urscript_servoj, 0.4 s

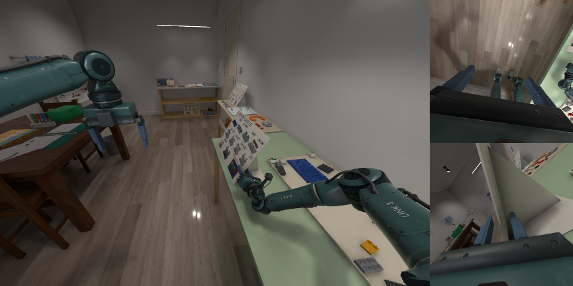R joints 71 40 -121 82 -41 -64 -9, 638 -259 90, 100 0 0, 0 -87 -50, 36. L joints 109 31 -90 74 103 -103 44, 533 184 345, 0 0 -100, 0 -100 0, 110. Torso joints 396. Base. Camera 118 -17 568, 85 -16 -51, -19 -98 0
servoj([1.2455, 0.6910, -2.1200, 1.4342, -0.7177, -1.1125, -0.1588]) # right
rq_move(172) # right
servoj([1.8947, 0.5447, -1.5724, 1.2898, 1.7953, -1.8054, 0.7718]) # left
rq_move(0) # left
set_torso([0.396])
set_base([0.000, 0.000, 0.0000])

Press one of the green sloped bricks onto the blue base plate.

servoj([1.2070, 0.8339, -2.1343, 1.7106, -0.7849, -1.2644, -0.2510]) # right
